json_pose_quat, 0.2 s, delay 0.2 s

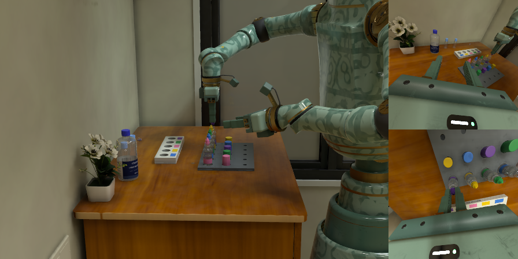R 450 -340 112, -1 0 -100, 19 98 0, 11. L 443 77 197, 70 -68 -21, -70 -71 -1, 52. Base. Camera 666 1384 520, -8 -96 -25, -100 9 -2
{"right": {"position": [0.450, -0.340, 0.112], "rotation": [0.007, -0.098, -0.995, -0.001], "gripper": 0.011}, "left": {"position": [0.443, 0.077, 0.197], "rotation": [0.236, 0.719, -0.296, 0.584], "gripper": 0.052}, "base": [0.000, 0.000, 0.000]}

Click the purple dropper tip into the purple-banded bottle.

{"right": {"position": [0.453, -0.340, 0.110], "rotation": [0.005, -0.098, -0.995, 0.000], "gripper": 0.007}}
